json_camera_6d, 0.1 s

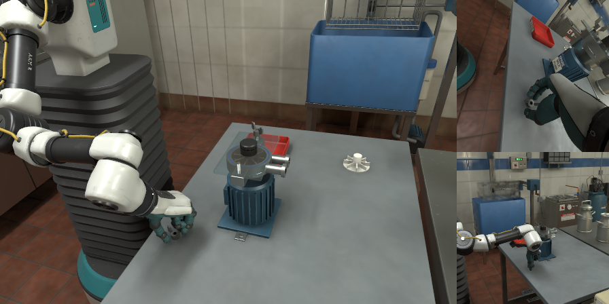R -119 175 743, 6 84 53, 73 -40 56, 27, tips 15 25 124, 25 66 126, 6 67 125, -10 42 57, -22 40 52. Base. Camera 552, -6 -84 -53
{"arm": {"position": [-0.119, 0.175, 0.743], "rotation": [-0.683, -0.356, 0.638, 0.728, -0.401, 0.556], "gripper": 0.027, "thumb": [0.015, 0.025, 0.124], "index": [0.025, 0.066, 0.126], "middle": [0.006, 0.067, 0.125], "ring": [-0.010, 0.042, 0.057], "little": [-0.022, 0.040, 0.052]}, "base": [0.000, 0.000, 0.000]}

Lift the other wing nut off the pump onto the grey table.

{"arm": {"position": [-0.119, 0.175, 0.742], "rotation": [-0.683, -0.356, 0.638, 0.728, -0.401, 0.556], "gripper": 0.029, "thumb": [0.015, 0.025, 0.124], "index": [0.024, 0.069, 0.126], "middle": [0.007, 0.068, 0.125], "ring": [-0.010, 0.041, 0.060], "little": [-0.021, 0.039, 0.056]}, "base": [0.000, 0.000, 0.000]}
